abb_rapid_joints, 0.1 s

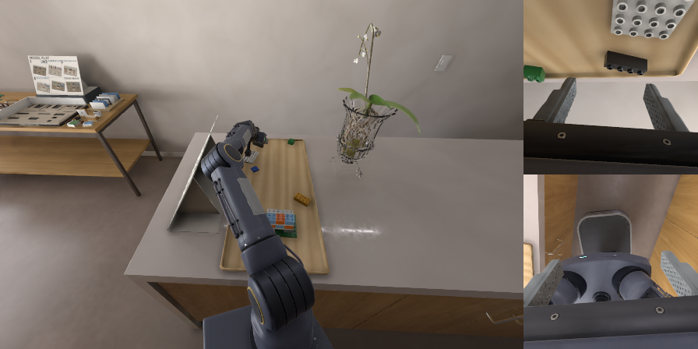R joints -41 18 1 60 -17 115 36, 368 -77 446, 0 0 -100, 0 -100 0, 110. L joints -75 -53 -126 47 -32 31 158, 187 932 77, 39 60 -70, -84 54 -1, 75. Torso joints 581. Base. Head 76 44. Camera -9 83 679, 17 70 -70, 97 -24 0
T_ROB_R: MoveAbsJ [-40.8,18.1,0.9,59.7,-16.6,114.9,36.3], vmax, fine, tool0;
T_ROB_R: g_MoveTo 110.0;
T_ROB_L: MoveAbsJ [-74.6,-53.2,-125.7,46.5,-31.5,31.4,158.1], vmax, fine, tool0;
T_ROB_L: g_MoveTo 75.4;
Set_torso [581.2];
Set_base [0.0,0.0,0.0];
Set_head [76.0,44.1];

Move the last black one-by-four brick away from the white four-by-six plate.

T_ROB_R: MoveAbsJ [-40.8,18.0,0.9,59.8,-16.6,114.9,36.3], vmax, fine, tool0;
T_ROB_L: MoveAbsJ [-77.8,-61.4,-120.4,35.6,-31.2,28.2,148.8], vmax, fine, tool0;
